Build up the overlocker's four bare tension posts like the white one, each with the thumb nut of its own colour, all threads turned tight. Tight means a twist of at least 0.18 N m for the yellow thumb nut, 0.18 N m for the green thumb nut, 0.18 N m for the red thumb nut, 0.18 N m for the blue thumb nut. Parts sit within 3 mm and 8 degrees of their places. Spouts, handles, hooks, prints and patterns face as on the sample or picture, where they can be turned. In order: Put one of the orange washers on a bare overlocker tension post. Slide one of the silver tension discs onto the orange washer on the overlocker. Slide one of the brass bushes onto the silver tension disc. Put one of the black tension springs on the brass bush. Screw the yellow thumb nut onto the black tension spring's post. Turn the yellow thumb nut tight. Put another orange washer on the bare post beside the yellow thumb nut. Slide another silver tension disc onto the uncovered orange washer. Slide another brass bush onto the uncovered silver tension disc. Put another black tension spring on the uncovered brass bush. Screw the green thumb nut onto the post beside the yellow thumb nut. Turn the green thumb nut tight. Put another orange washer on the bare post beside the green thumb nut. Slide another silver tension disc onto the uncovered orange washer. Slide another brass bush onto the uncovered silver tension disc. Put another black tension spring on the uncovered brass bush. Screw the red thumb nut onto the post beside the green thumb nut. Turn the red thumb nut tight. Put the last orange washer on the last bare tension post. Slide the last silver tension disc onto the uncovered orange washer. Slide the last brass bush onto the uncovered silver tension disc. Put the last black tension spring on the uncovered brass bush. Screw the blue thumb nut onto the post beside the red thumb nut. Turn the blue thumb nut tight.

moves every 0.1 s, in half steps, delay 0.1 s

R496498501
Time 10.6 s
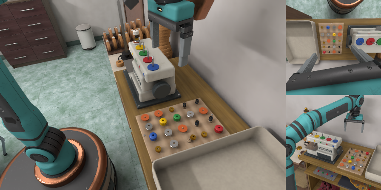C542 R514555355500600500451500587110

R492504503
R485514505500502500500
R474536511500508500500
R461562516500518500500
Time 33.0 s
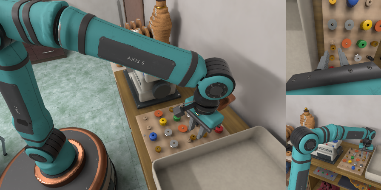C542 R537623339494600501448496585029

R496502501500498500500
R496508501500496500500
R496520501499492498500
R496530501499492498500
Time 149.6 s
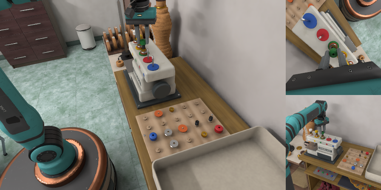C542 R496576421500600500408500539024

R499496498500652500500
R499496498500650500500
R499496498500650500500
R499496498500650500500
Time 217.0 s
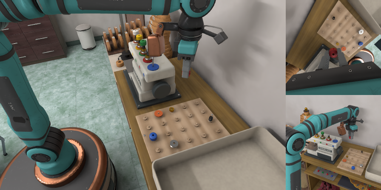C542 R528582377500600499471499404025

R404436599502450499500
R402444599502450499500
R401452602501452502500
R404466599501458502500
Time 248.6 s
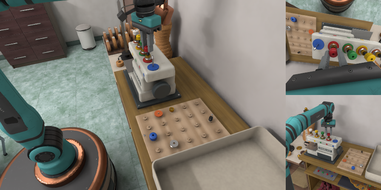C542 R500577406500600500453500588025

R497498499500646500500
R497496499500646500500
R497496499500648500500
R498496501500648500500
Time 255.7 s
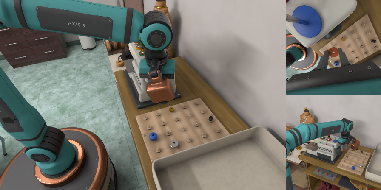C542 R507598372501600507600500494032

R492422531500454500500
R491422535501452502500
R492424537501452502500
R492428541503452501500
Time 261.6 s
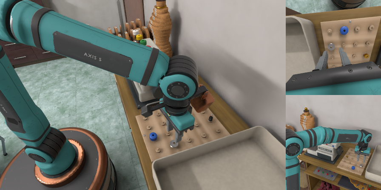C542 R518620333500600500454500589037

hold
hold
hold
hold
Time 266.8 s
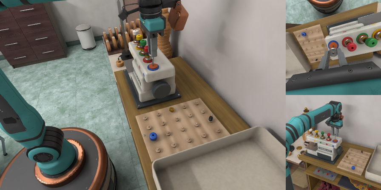C542 R504574392500600500473500596026

R498512501
R498520501
R497528499
R497540499
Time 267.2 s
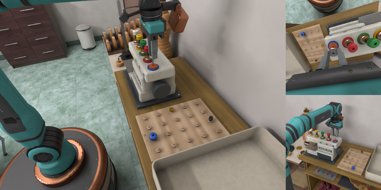C542 R505577392500600500473500596026

R497548499
R498542501
R498532501
R498516501
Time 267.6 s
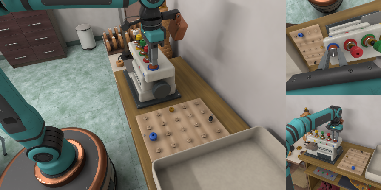C542 R505584392500600500473500596026

R497508499500500500510
R497502499500500500509
hold
hold
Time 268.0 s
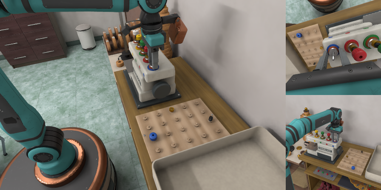C542 R505586392500600500473500596035

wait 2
R498484501
R498468501
R498442501
R501424496
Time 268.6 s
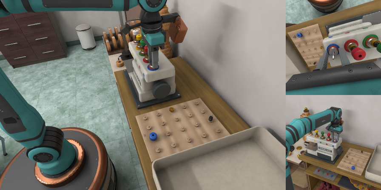C542 R505584392500600500473500596035

R512428481503508501500
R527446463504516505494
R537478450506528506500
R542506446507538508500
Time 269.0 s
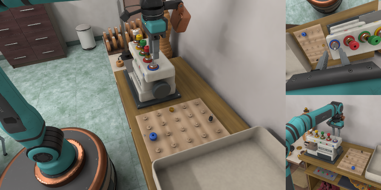C542 R507573389499600501478498598029

R539530448508544510500
R534546454509546512500
R530558459509548512500
R526564465507548512500
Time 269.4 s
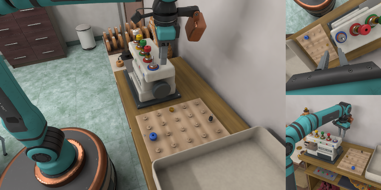C542 R514578381494600507502493600029

R521570469505548515500
R517572477505546515500
R514574480505546515500
R511576483505546515500
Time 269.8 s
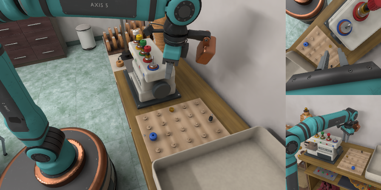C542 R518590376488598513529491595029

R508576487504546516500
R507578489504546518500
R504580492502546518500
R504580494502546518500
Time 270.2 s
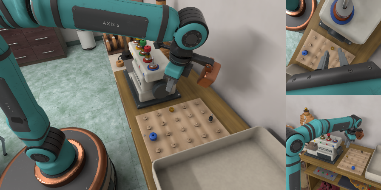C542 R520603374483597519553492584029

R501582496500544519500
R501582497502540518500
R497572499500528513500
R497556499501516508500
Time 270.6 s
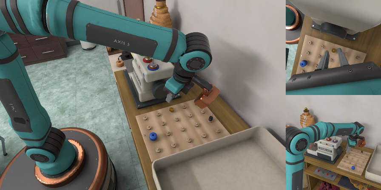C542 R520616373479594525572498569029

R496532501
R498514501
hold
hold
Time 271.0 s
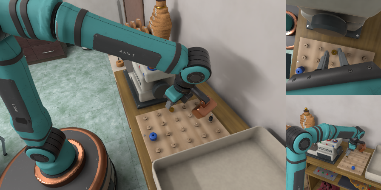C542 R520622373477594526576500566029

hold
R498502501
R496508501
R496520501
R496526501
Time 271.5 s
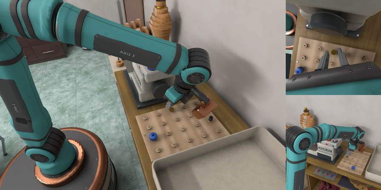C542 R520623373477594526575500566029

R498526501
R498520501
R498512501
hold
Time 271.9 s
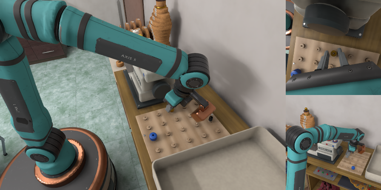C542 R520627373477594526575500566029

hold
R498498501499502498471
hold
hold
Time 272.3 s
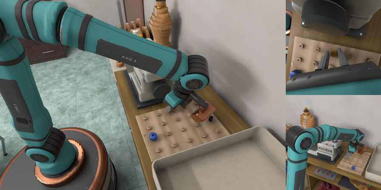C542 R520628373478594526576500565018

R498496501500500500500
R498494501
R497484499
R497468499500498500500
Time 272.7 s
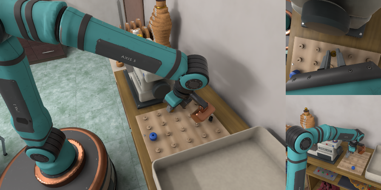C542 R520628373478594526576500565018

R496442499499490498500
R496420501497478497500
R494410502496468495500
R492408503496460495500
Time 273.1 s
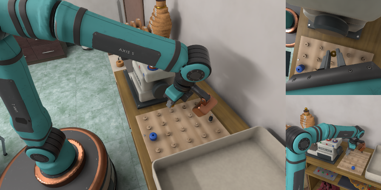C542 R520617373477595523569500572018

R491412503498456494500
R489414506499454496500
R488416509497452497500
R485416512497452499500
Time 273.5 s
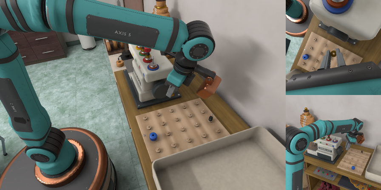C542 R519604374475595515549499587018

R482416515497452499500
R481416518498454501500
R478418521498454501500
R477420523499454503500
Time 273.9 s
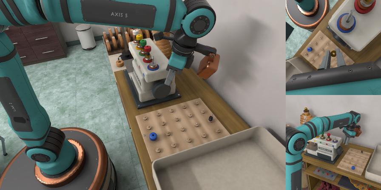C542 R516590376472596507525500597018

R474424528499452503500
R471426532499452504500
R465432538499454504500
R461438544500454506500
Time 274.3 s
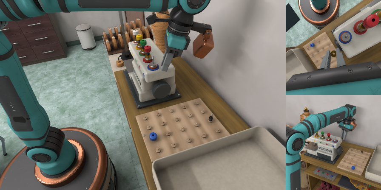C542 R512579381470595498498501600018

R454448550500456506500
R452460556500460506500
R458482549502472506500
R469500537501484504500
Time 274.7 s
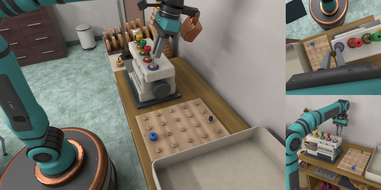C542 R505572389468594491476501597018

R482508521
hold
hold
hold
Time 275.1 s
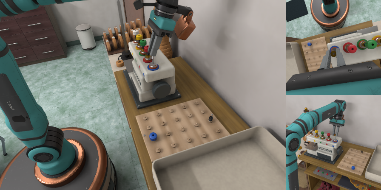C542 R503573392467594491473500596018

hold
R496500501
R496504501
R496508501
R497512499
R497516499
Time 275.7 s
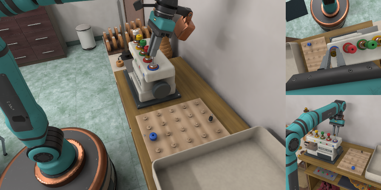C542 R503575392467594491473500596018

R497522499
R498530501
R498536501
R498534501
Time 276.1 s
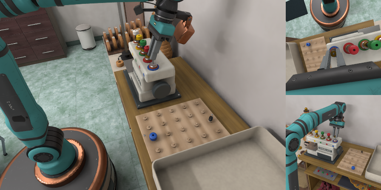C542 R503579392467594491473500596018

R497526499
R498514501
R497506499500500500510
R498502501500500500509
